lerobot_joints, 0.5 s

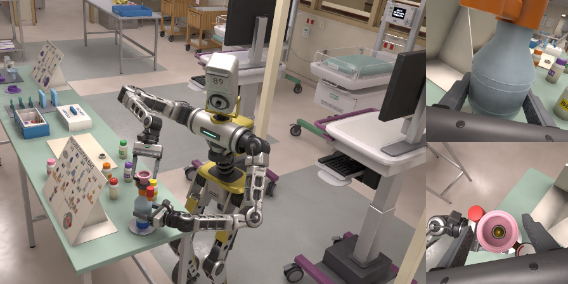R joints 116 28 -100 104 -95 59 47, 503 1 265, 51 35 -78, 57 -82 0, 75. L joints 30 24 -37 86 -68 46 -74, 504 -6 94, 24 -97 -8, -97 -24 0, 70. Torso joints 416. Base. Camera 1434 1037 1159, -70 -54 -46, -65 76 10
{"right_j1.pos": 115.6, "right_j2.pos": 27.7, "right_j3.pos": -99.6, "right_j4.pos": 103.6, "right_j5.pos": -94.7, "right_j6.pos": 59.1, "right_j7.pos": 47.1, "right_grip.pos": 68, "left_j1.pos": 30.1, "left_j2.pos": 24.5, "left_j3.pos": -36.7, "left_j4.pos": 86.2, "left_j5.pos": -68.1, "left_j6.pos": 46.4, "left_j7.pos": -74.3, "left_grip.pos": 64, "t1.pos": 415.7, "forward.pos": 0.0, "left.pos": 0.0, "turn_left.pos": 0.0}

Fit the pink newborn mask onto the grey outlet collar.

{"right_j1.pos": 118.7, "right_j2.pos": 29.5, "right_j3.pos": -98.8, "right_j4.pos": 105.3, "right_j5.pos": -91.2, "right_j6.pos": 60.8, "right_j7.pos": 46.3, "right_grip.pos": 94, "left_j1.pos": 30.1, "left_j2.pos": 24.5, "left_j3.pos": -36.7, "left_j4.pos": 86.3, "left_j5.pos": -68.1, "left_j6.pos": 46.4, "left_j7.pos": -74.2, "left_grip.pos": 86, "t1.pos": 415.4, "forward.pos": 0.0, "left.pos": 0.0, "turn_left.pos": 0.0}
